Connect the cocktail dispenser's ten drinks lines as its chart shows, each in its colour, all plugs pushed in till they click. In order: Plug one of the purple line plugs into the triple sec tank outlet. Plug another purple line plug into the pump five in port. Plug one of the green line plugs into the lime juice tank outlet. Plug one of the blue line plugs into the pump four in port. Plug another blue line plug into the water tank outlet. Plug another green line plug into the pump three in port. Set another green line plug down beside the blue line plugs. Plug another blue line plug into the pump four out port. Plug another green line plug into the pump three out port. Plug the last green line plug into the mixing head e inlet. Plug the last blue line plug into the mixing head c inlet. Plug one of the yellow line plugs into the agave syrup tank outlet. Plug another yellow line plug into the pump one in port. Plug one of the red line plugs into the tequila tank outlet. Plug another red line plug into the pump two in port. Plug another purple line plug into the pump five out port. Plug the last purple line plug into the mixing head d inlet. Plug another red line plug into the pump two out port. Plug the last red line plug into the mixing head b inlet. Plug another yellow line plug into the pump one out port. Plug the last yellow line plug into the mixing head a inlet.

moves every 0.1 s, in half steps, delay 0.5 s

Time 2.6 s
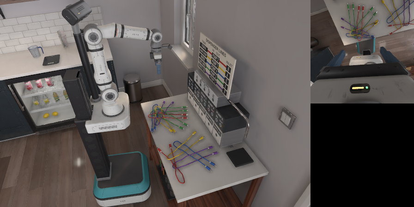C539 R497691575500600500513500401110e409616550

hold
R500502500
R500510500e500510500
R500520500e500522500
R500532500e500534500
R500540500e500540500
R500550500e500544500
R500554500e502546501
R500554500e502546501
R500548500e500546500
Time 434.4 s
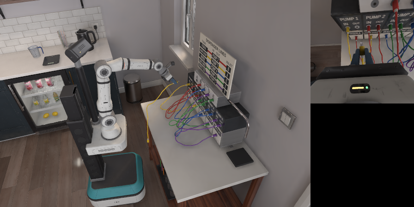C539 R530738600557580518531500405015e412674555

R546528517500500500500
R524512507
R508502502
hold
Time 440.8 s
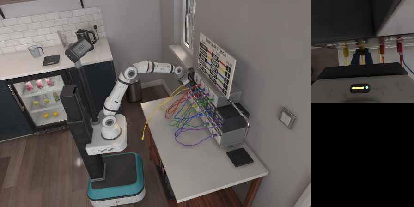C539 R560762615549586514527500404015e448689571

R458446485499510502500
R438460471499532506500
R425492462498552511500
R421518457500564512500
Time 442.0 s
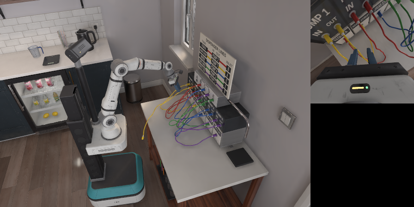C539 R535760603540591487468500405028e433681568

R421536464509570508500
R423534465510570506500
R421534464511570504500
R422534467512568503500
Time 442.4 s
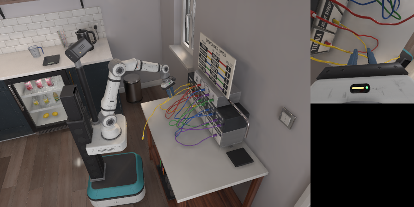C539 R519767595524594476428500430028e430680567

R424536468512568503500
R424534468512568500500
R426534469512568500500
R427534470511566497500
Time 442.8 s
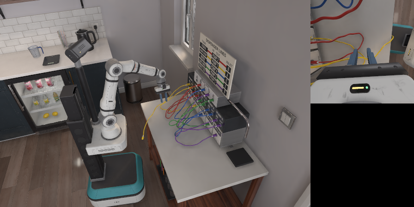C539 R504774588508597475404500472028e426678564

R437530473511560497500
R447524479508548498500
R463516484505534499500
R480510491501518498500
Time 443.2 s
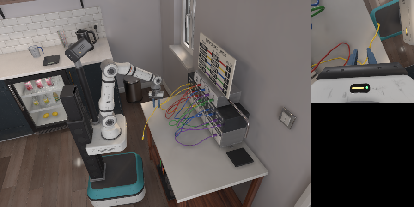C539 R488782582497598482402500519028e419676559

R493504496501508498500
hold
hold
hold
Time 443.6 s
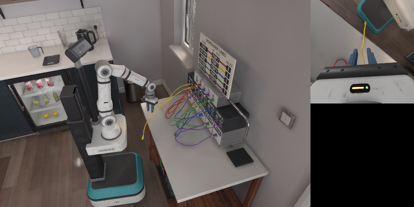C539 R476787577494599491416500555028e411674554

hold
R502530501500508500500
R503560499500514500500
R503576499500516500500
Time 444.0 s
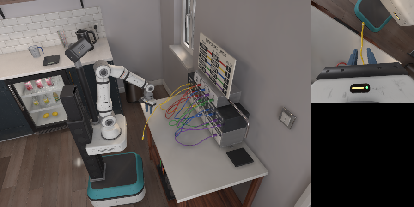C539 R475788576494600492420500559028e409674553

R501568498500512500500
R499556497
R499542497
R498522499
hold
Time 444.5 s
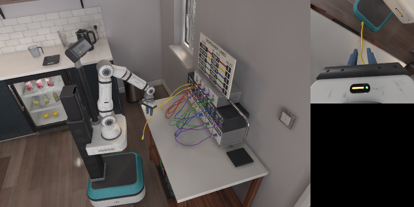C539 R475796576493599492423500564028e413674555

R500500500
hold
hold
R500500500500500500472
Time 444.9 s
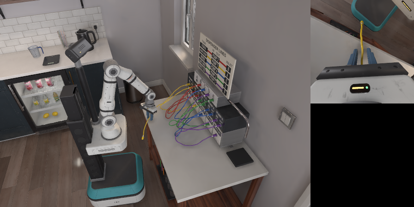C539 R475806575493599493426500567028e423676558

hold
hold
hold
hold
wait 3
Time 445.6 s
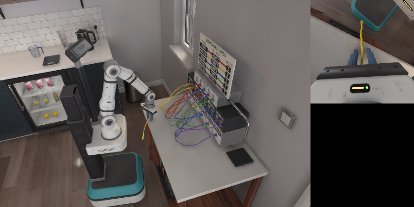C539 R475807575493599493426500567023e423677559

hold
hold
hold
R497468498498498499500
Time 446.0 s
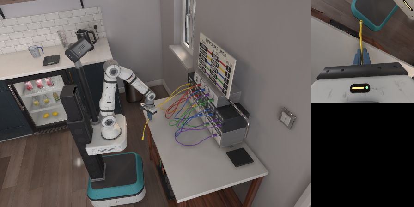C539 R475807575493599493426500567005e423677559

R493436496497496501500
R491410492
R491406492499494502500
R493404492498490503500
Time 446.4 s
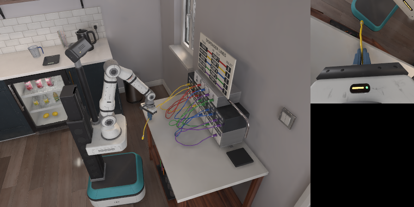C539 R475807575493599493426500567005e423677559

R498402492496486502500
R505402491494482503500
R512404491493476505500
R519412488493470505500
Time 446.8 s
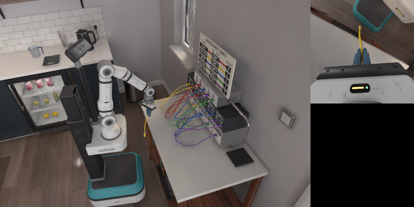C539 R474794574493599492425500566005e414675555

R525424484493466505500
R529442482493464505500
R531460483494462503500
R534476481495462501500
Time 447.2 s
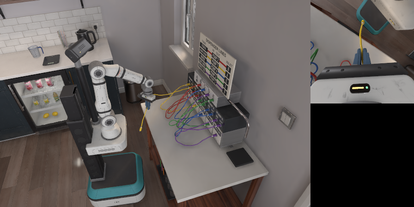C539 R473774573493599488418501557005e402673550

R534484481496462500500
R537490480497462501500
R537494480497462501500
R537498480497462501500
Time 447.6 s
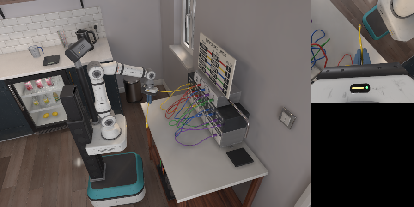C539 R478760570493598482407500536005e399673549

R535500479496460500500
R534500481497462498500
R533498482497464498500
R530498485498470499500
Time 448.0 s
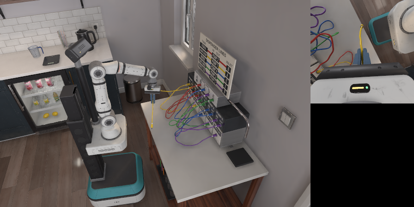C539 R485757566498598478400500510005e402673550

R523500488498476499500
R513500494500486500500
hold
hold
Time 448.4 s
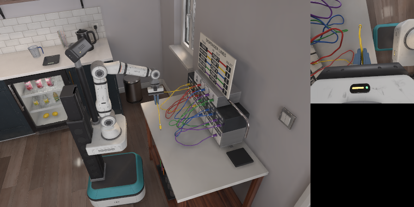C539 R492757562504597476401500483005e404673551

hold
hold
hold
hold
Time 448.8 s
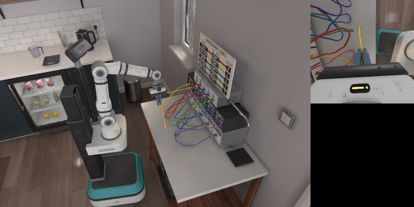C539 R496757560508597477405500469005e406673551

hold
hold
hold
R498528508497500498500
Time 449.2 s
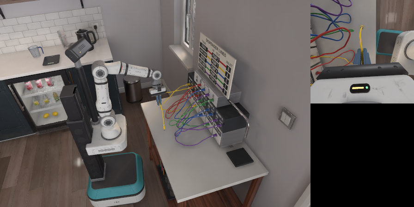C539 R496757560508597477405500469005e406673551

R496556519495500497500
R495574529492500498500
R493572533492500498500
R490570538494498499500
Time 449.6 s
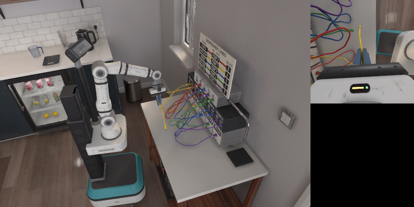C539 R496757560508597477405500469005e406673551

R489568542497496498500
R489564547497496498500
R487564546495496497500
R489568542495496497500
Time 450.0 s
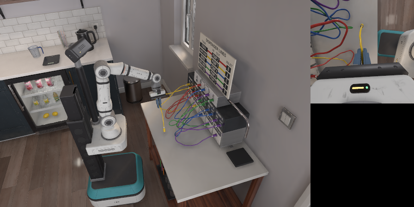C539 R496768564509596472405500470005e409674552

R491572536495496497500
R494574531497498498500
R495572525496498500500
R496564519496498500500
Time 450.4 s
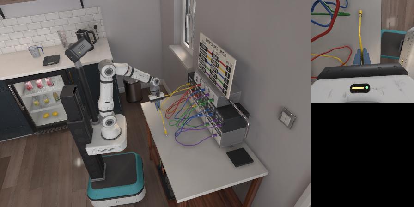C539 R494781572511594469405500468005e416675557

R496552514497498498500
R498530508
hold
R500500500500500500500
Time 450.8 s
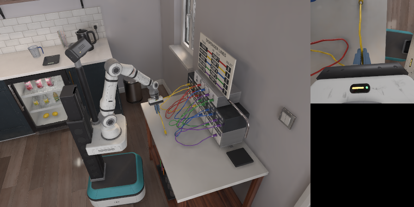C539 R492796579513593465406500466005e424678564

hold
hold
hold
R500500500500500500523
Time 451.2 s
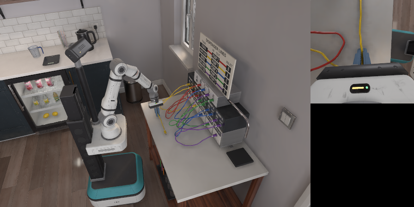C539 R492805582514592463406500465005e431681570

hold
hold
hold
hold
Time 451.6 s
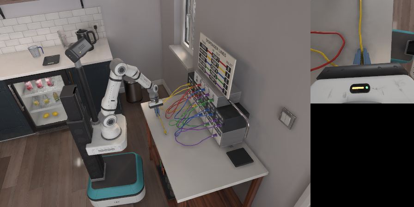C539 R492805582514592463406500465005e432681570

hold
R500494500
R498468499
R493438496
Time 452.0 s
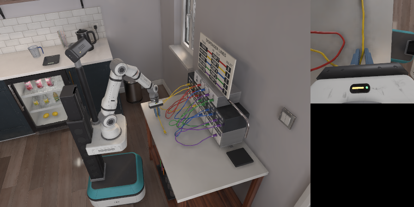C539 R492805582514592463406500465019e432681570

R476418482498502499500
R462416462495508497500
R461434427489516496500
R478456397486520496500
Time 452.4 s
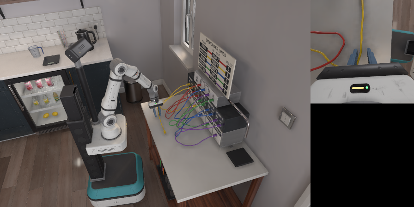C539 R492804582514592463406500465028e432681570

R510484386485520498500
R540502391488516497500
R566522413491510499500
R578532432
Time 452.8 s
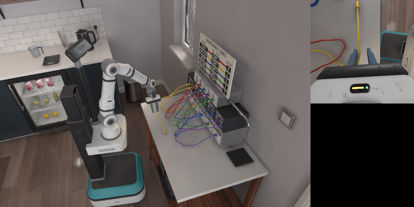C539 R487789577514591461405501468028e420676563

R574532452
R557524466
R533514482
R516506493
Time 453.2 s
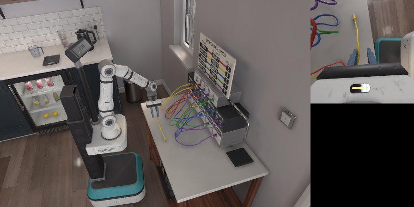C539 R490786555510587452402500480028e416675557

R504502498
hold
hold
hold
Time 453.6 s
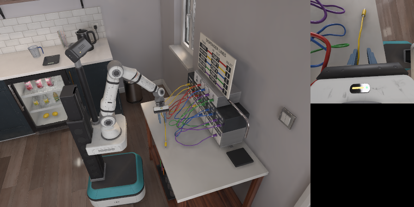C539 R502791546509587451402500481028e429678557

hold
R499470495
R496436491
R495404485501502498500
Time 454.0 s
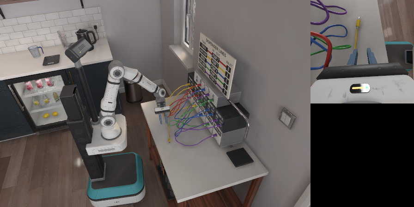C539 R503792546510587451402500480028e431679557

R493392484
R492384482
R491390476
R483436453499504502500
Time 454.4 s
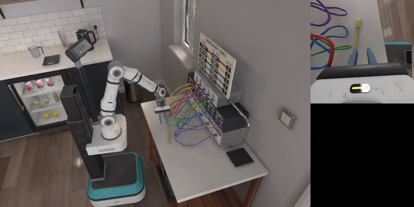C539 R503788545509587451402500480028e429678557

R474494429
R465542413497506501500
R468564412
R495582437500504500500
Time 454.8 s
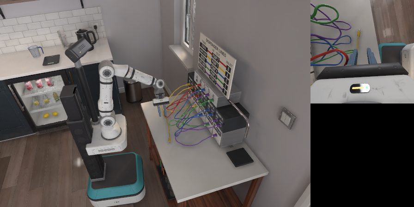C539 R502766542510587451402501481028e416675553

R527590465
R554590494500502500500
R566580510
R560564516
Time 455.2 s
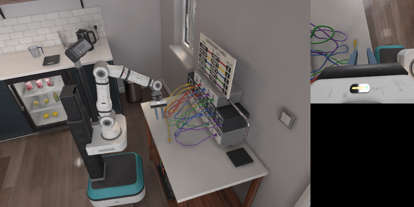C539 R496766528508587451401500484028e409674550

R547548515
R525526509
R511510504
hold
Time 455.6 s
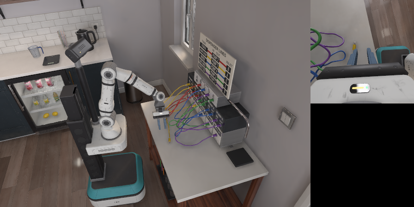C539 R502783522507587451401500486028e421676550

hold
R500500500
hold
hold
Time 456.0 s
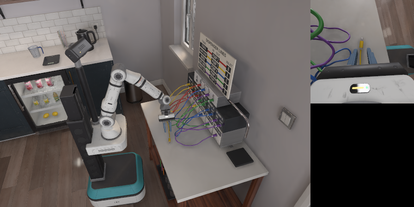C539 R510792524507587451401500486028e435680551

R503524490497500501504
R508548479496498500500
R507560472496498500500
R504552472
R502540476
R504530481
R502516489
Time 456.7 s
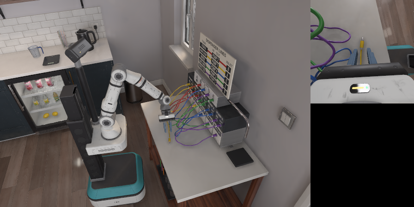C539 R510793524507586450401500486028e437681551

hold
hold
hold
R500498500500500500468
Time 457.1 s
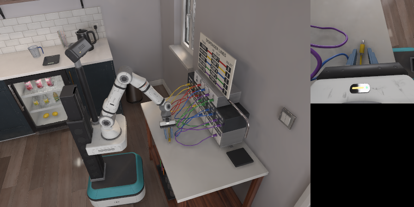C539 R512804518508585449401500485032e445684549

hold
R500500500
hold
hold
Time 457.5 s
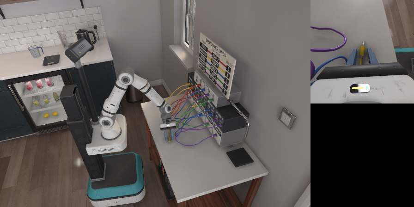C539 R512806517508585449401500485032e447685549

hold
R498484508
R493456524
R474430529
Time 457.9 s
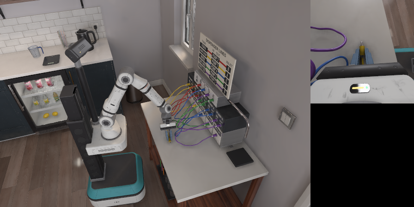C539 R512806517508585449401500485015e447685549

R444424516
R416432498
R401442484
R405442489499494502500
